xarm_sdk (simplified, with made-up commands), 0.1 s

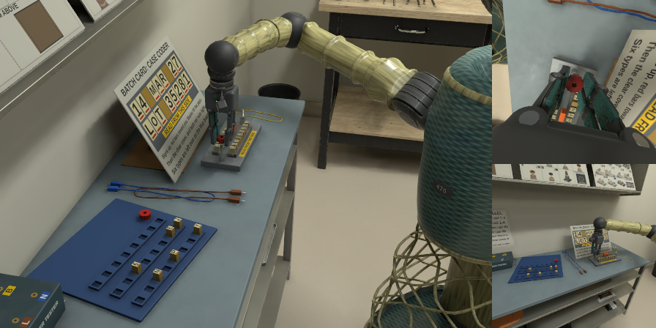R 553 -485 100, 1 0 -100, 69 -73 0, 26. Base. Camera 1294 831 939, -45 -72 -52, -85 53 1
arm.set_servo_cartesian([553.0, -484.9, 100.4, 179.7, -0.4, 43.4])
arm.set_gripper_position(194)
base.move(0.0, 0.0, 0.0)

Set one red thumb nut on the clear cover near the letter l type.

arm.set_servo_cartesian([553.1, -485.6, 97.8, 179.6, 0.0, 43.9])
arm.set_gripper_position(0)
